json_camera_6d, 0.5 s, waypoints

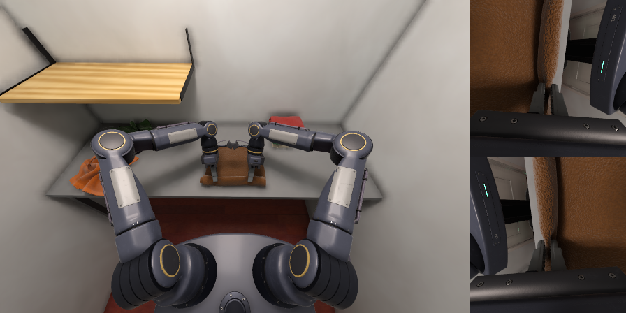R 70 100 712, -13 94 32, 0 -33 95, 9. L -88 97 714, 12 94 33, -1 33 -94, 10. Base. Head 0 52. Camera 1468, 0 -61 -79
{"right": {"position": [0.070, 0.100, 0.712], "rotation": [-0.992, -0.121, -0.038, 0.004, -0.327, 0.945], "gripper": 0.009}, "left": {"position": [-0.088, 0.097, 0.714], "rotation": [0.993, -0.107, -0.050, -0.012, 0.329, -0.944], "gripper": 0.010}, "base": [0.000, 0.000, 0.000], "head": [0.000, 0.908]}

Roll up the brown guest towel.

{"right": {"position": [0.070, 0.073, 0.743], "rotation": [-0.989, -0.145, -0.004, 0.006, -0.070, 0.998], "gripper": 0.004}, "left": {"position": [-0.088, 0.071, 0.745], "rotation": [0.991, -0.130, -0.021, -0.010, 0.078, -0.997], "gripper": 0.006}, "base": [0.000, 0.000, 0.000], "head": [0.002, 0.906]}
